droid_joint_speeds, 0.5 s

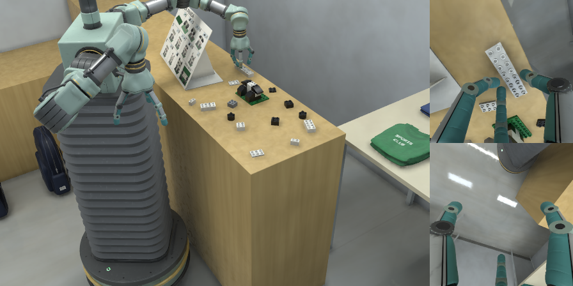R joints 170 81 -131 118 -136 165 117, 278 -442 1291, 0 0 -100, 89 46 0, 142, tips 0 -82 147, 71 41 147, -71 41 147. L joints 97 52 -117 73 -104 83 27, 552 434 997, 1 0 -100, 84 54 1, 29, tips 0 45 146, 10 -6 147, -9 -6 146. Torso joints 482. Base. Camera 597 -1612 2048, -8 80 -59, 100 6 -5

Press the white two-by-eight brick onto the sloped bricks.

[0.00, 0.00, 0.00, 0.00, 0.00, 0.00, 0.00, 0.00, 0.000, 0.000, 0.000, 0.000, 0.000, 0.000, 0.000, 0.000, 0.000, -0.10, -0.02, 0.02, -0.04, 0.01, -0.09, 0.02, 0.79, 0.000, 0.000, 0.000, 0.000, 0.000, 0.000, 0.000, 0.000, 0.000, 0.000, 0.000, 0.000, 0.000]
